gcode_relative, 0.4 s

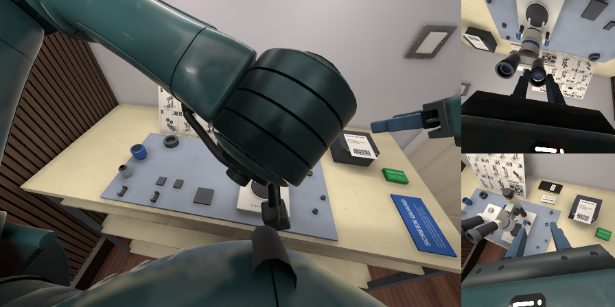R 413 -227 1156, 61 36 -71, 51 -86 0, 48. L 346 -3 1135, 71 -2 -71, 3 100 0, 32. Base. Head 10 46. Camera 109 14 1345, 68 12 -72, 17 -99 0

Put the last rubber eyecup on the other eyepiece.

T2 G91 G1 X2.0 Y0.4 Z-2.0 A0.0 B0.0 C0.0 S0.2
